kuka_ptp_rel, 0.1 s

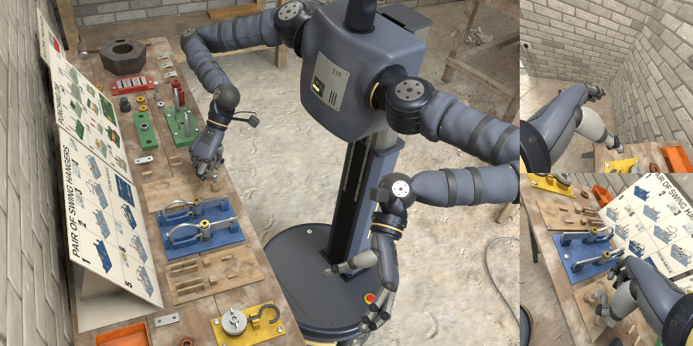R joints 60 49 -82 132 33 -72 62, 421 -98 72, -1 1 -100, 91 41 -1, 18, tips 17 24 107, 17 70 107, 6 43 74, -10 41 66, -21 40 59. L joints 70 105 -76 136 35 -69 156, 448 483 247, 78 -13 -61, -4 -99 15, 96, tips 15 12 123, 21 -106 124, 4 -106 125, -13 -107 122, -28 -104 102. Torso joints 739. Base. Camera 864 797 1025, -41 -60 -69, -84 54 3

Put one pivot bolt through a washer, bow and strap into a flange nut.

R: PTP_REL {A1 -0.46, A2 -0.21, A3 -0.04, A4 0.50, A5 -1.09, A6 -1.53, A7 1.61}
R: GRIP(17.8)
